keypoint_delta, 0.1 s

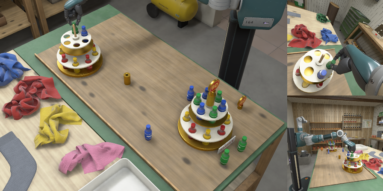R -332 976 1363, -3 98 -20, -100 -4 -4, 4, tips 15 34 124, 15 62 125, 7 45 66, -10 42 58, -22 41 53. Base. Camera 1193, 0 74 67, 100 0 0

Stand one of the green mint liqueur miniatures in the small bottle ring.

R501506501495499499504500499t500506498i501495499m500500500r500500500l501499501 B500500500
